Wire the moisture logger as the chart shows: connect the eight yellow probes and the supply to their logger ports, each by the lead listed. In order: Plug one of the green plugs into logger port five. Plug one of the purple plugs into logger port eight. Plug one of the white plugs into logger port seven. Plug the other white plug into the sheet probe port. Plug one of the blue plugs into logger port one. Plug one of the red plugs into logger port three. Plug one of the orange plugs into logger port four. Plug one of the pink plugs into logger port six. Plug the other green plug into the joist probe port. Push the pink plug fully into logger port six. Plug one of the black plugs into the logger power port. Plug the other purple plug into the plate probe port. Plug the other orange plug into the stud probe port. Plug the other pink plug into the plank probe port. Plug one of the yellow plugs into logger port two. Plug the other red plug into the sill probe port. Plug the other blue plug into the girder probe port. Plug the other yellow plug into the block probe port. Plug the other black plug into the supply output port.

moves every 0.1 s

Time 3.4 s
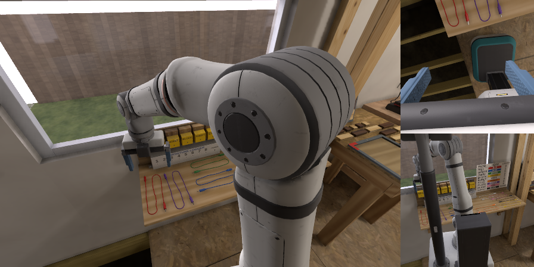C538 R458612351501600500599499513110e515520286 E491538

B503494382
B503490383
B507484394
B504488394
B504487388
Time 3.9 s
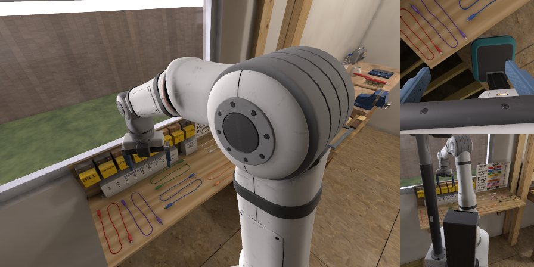C538 R457612350501600500599500514110e513520284 E491538

B507482397
B506482402
B504485405
B506481412
B507477425
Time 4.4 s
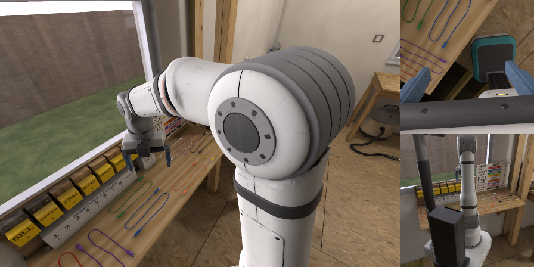C538 R458612351501600501599499513110e516520287 E491538

B503482432
B503479431
B504475445
R505501505 B500477446
B499476445
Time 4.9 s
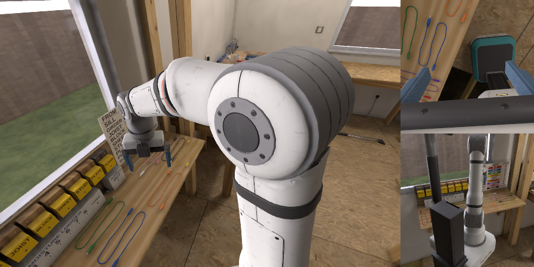C538 R457612350500600500599500514110e514520284 E491538

B500473454
R503500503500499500500 B499473460
R500500501 B498473466
B498472472
B499471483
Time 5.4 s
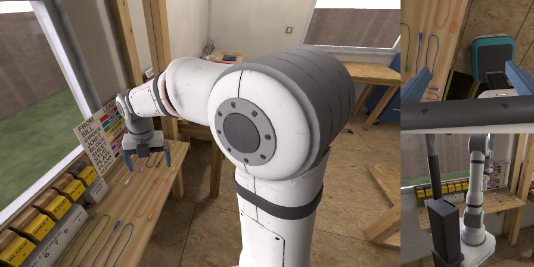C538 R458612350501600501599499514110e515520285 E491538

R500500501
R498500498 B503471495
B512471497
B522472509
B529474518
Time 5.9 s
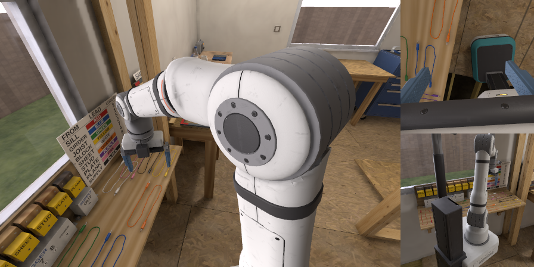C538 R457612350501600500599499514110e513520284 E491538

R497500499 B535475519
B540476519
B544477520
B546477520
B546478520
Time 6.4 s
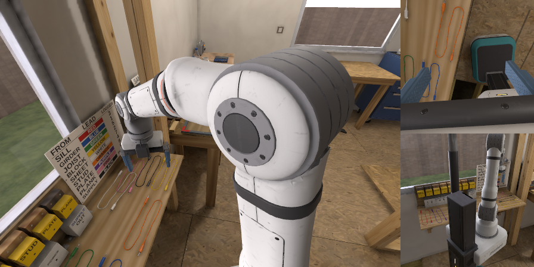C538 R457612350501600500599499514110e514520285 E491538

B545479520
B541479521
B536480521
B529480521
B522481521
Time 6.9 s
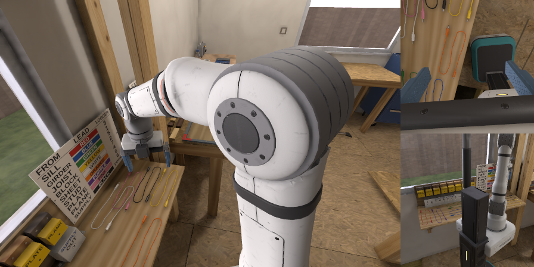C538 R457612350501600500599499514110e514520284 E491538

B513481521
B504481522
B499481526
R500499497 B498482527
B499482532
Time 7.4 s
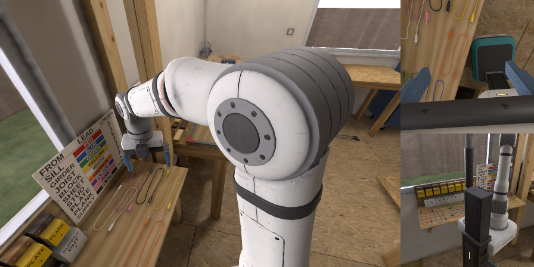C538 R457612350501600500599499514110e514520285 E491538

B500482542
B500482555
B501483567
R499500499 B502484578
B502484589
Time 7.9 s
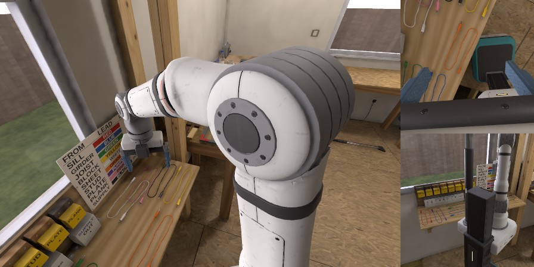C538 R457612350501600500599499514110e514520285 E491538

B503485599
R500499499 B505487608
B506487618
R498501500500499500500 B505487625
B507489630
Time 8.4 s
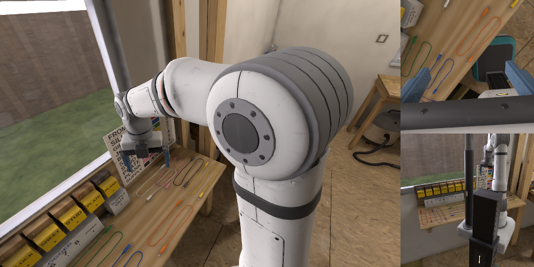C538 R457612350501600500599499515110e514520285 E491538

B510493632
B508490634
B506489630
B509495619
B510497615
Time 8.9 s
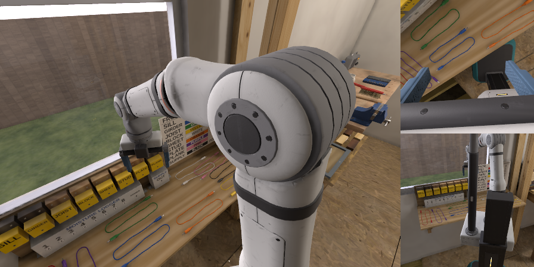C538 R456611350500600501599500515110e513520285 E491538

B508492609
B510494608
B512498603
B508494596
B506493589
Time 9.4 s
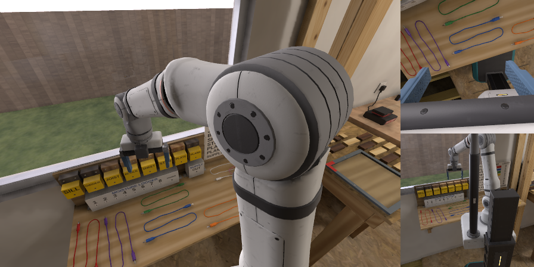C538 R457613349502600500599498515110e516520283 E491538

R507494495 B509497576
R495503505 B508498567
B505495556
B504496548
R501499500500501500500 B502498536
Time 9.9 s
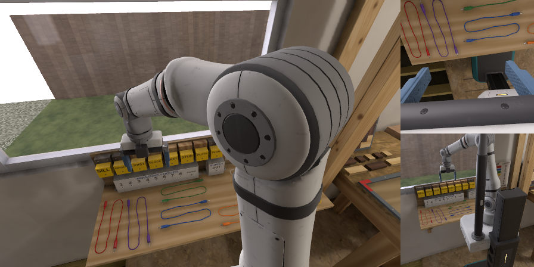C538 R456611350500600501599500515110e513520285 E491538

B501497527
hold
R503498499
R500501501
hold
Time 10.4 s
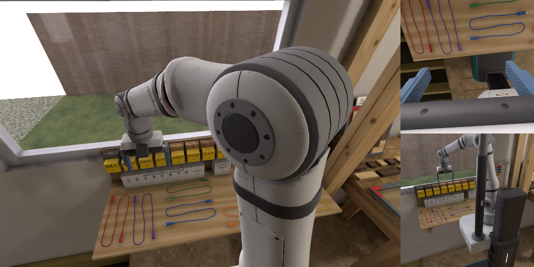C538 R457612350501600500599499514110e514520285 E491538

hold
hold
hold
hold
hold
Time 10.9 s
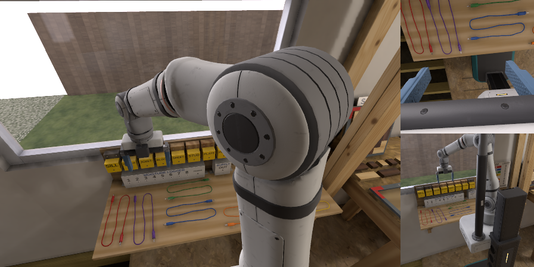C538 R457612350501600500599499514110e514520285 E491538

hold
B500500500
hold
hold
R500499500e501504499
Re502507498
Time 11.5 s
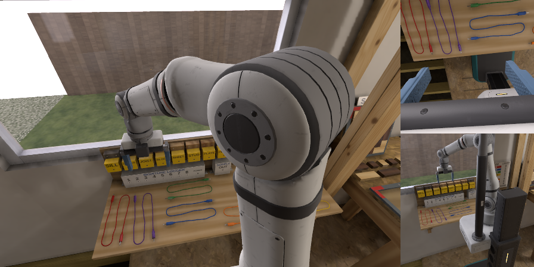C538 R457611350501600500599499514110e514520285 E491538

Re502508498
Re502508498
Re502510497
Re503512497
Re503513497
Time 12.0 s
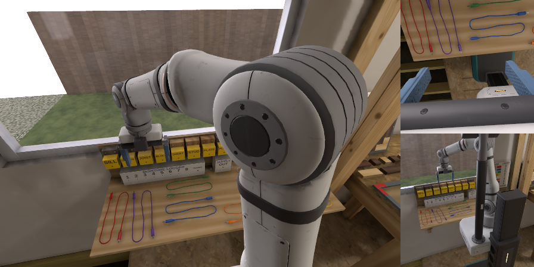C538 R457605350501600500599499514110e515519283 E491538

Re503514497
Re503515497
Re503517497
Re503518497
R500499500e503519497
